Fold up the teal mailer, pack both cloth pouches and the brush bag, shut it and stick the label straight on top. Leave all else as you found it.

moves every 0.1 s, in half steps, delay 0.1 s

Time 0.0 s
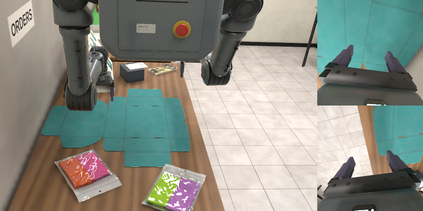C529 R553668633500600500400500493094e564622544 L446683590500600500400500492094e446631500

hold
R500494500 L500494500
R500480500e500482500 L500480500e500482500
R500464500e500464500 L500464500e500464500
R499456503e500456500 L501456502e500456500
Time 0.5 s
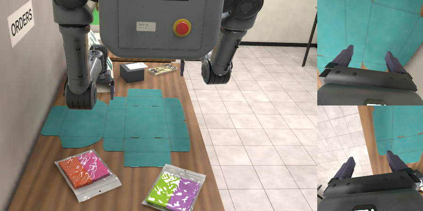C529 R553664633500600500400500493094e564621544 L446680590500600500400500492094e446629500

R500460500e500458500 L500460500e500458500
R500468500e500462500 L500468500e500462500
Re500478500 Le500478500
R500498500 L500498500
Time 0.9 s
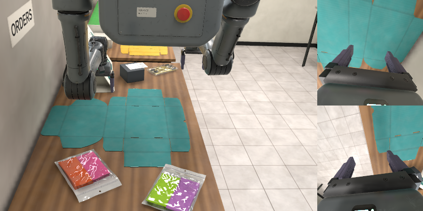C529 R553657633500600500400500493094e564611544 L446672590500600500400500492094e446620500

hold
hold
hold
hold
B500498503
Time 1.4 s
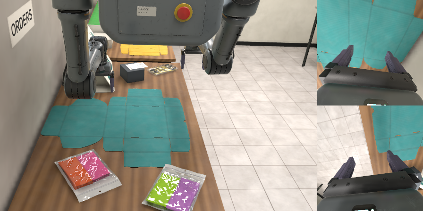C529 R553657633500600500400500493094e564611544 L446672590500600500400500493094e446619500

B500495509
B499491516
B499488523
B499484530
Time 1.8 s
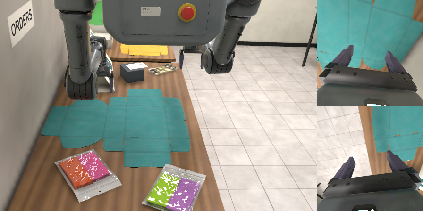C529 R550657635500600500401500489094e565611545 L445672588500600500401500489094e448619498

B500480537
B500477543
B499474548
B499471553
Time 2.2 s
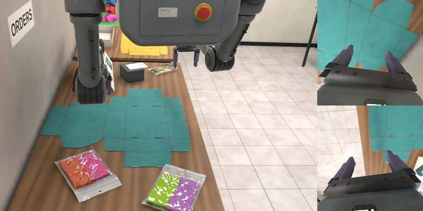C529 R542657640500600500403500477094e567611552 L443672581500600500403500477094e456619492

B500468559
B500465564
B500463568
B500461572
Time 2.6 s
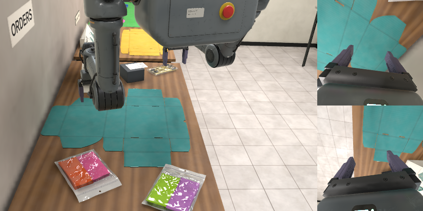C529 R529657645500600500408500460094e569611563 L442672569500600500409500459094e471619484

B500459575
B500458577
B500457579
B500456582
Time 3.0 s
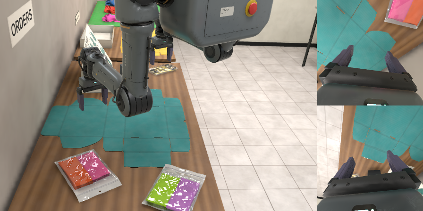C529 R513657648500600500419500442094e569611577 L444672555500600500419500442094e491619478

B501455583
B501455583
B500456582
B500456581
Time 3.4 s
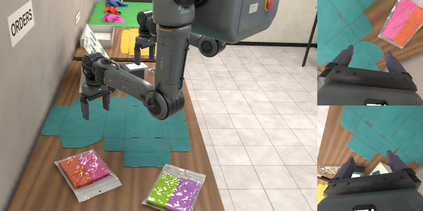C529 R491657646500600500438500421094e565611593 L451672538500600500439500421094e515619477

B500456580
B501457578
B501459576
B500461573
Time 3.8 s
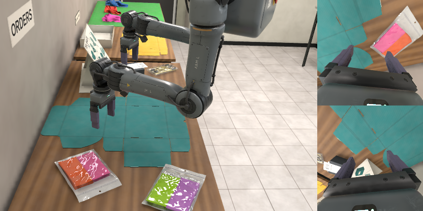C529 R473657640500600500459500409094e558610607 L460672526500600500460500408094e538619482

B500463569
B500465564
B499468560
B499470555
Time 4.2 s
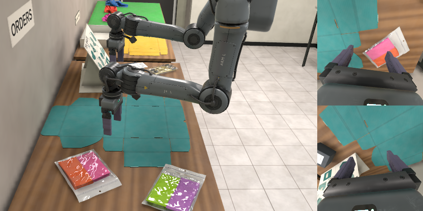C529 R460657632500600500477500403094e548611617 L469672518500600500477500403094e556619491

B499473550
B500476544
B500480538
B499483531
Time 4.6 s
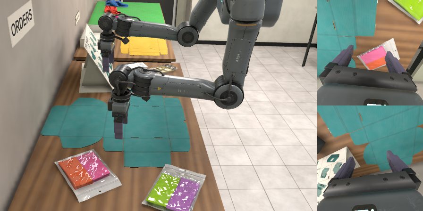C529 R451657624500600500493500400094e541611623 L478672513500600500493500400094e567619499

B499487524
B500490518
B500494511
hold
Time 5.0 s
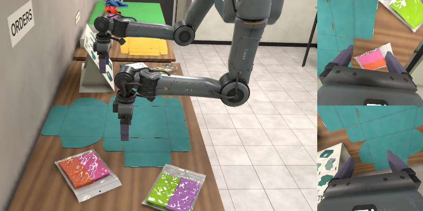C529 R446657619500600500501500400094e536611625 L483672510500600500501500400094e573619504

hold
hold
hold
hold
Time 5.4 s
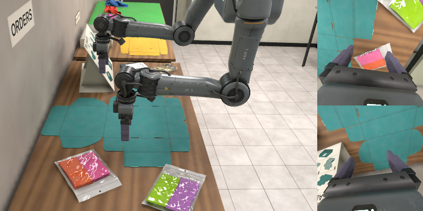C529 R446657619500600500501500400094e536611625 L483672510500600500502500400094e573619505

hold
R535520519500498500460 L524514509500500500460
R570542537500496500460 L548528517500502500460
R590554543500496500460 L567536522500502500460
R583550540500496500500 L560534522
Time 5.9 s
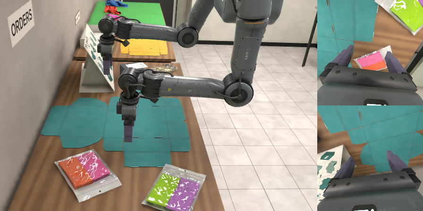C529 R453661623500600500503500400094e544614627 L488675512500600500501500400094e578619504

R579548541500496500460 L555532520500502500460
R580548542500498500460 L556532519500502500460
R582550541502498499460 L559532520502502499460
R582550541502496499462 L557532521500500500463
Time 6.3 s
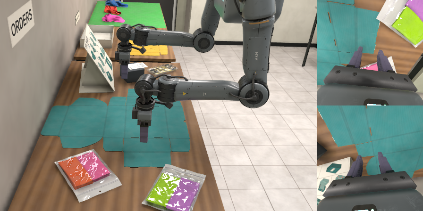C529 R472672632499600500505500400038e563619628 L501682516500600500500500400037e590618501

R582548541500496500500 L556532522500500500500
R581548540500496500500 L557532521
R582548541500496500500 L558532518500502500500
R582548541500496500500 L556532519
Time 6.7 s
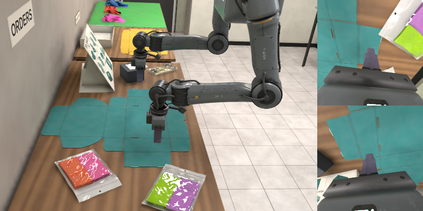C529 R490683641500600500508500400000e579619626 L514689521500600500499500400000e599616497

R581548540 L555534520500502500500
R582548541500496500500 L555536520
R580548542 L552540520
R581550540500496500500 L550542516500502500500
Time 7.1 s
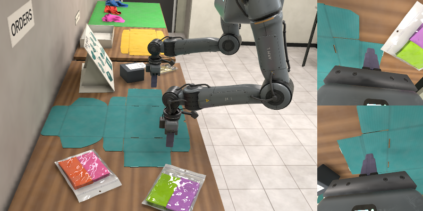C529 R508693650500600500511500401000e591617621 L526697525500600500498500400000e605613491

R575548538 L539538514
R569544535502498499500 L531532512
R550538524502498499500 L518528510
R531534512500498500500 L510524508
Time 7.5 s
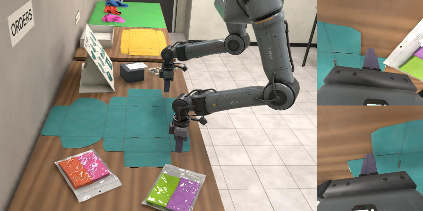C529 R523703658500600500513500401000e598615617 L534705528500600499497499400000e607612489

R513526506 L502520503
R503518501 L501516502
R500516500 L500516500
R500516500 L498516501
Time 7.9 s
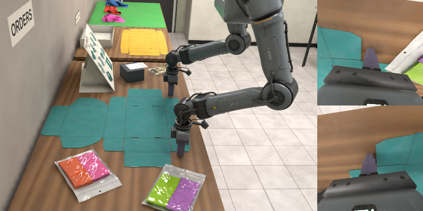C529 R529710660500600500514500401000e598615618 L537710529500600500497500400000e606612490

R500510500
hold
hold
Re502502511
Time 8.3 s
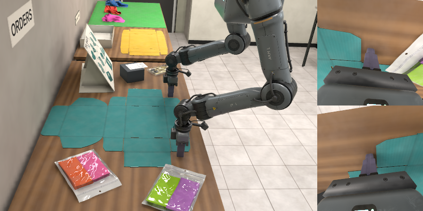C529 R529711660500600500514500401000e598615619 L537711529500600500497500400000e605613490

Re510500531
Re516498549
R497508499e515496559
Re513496563
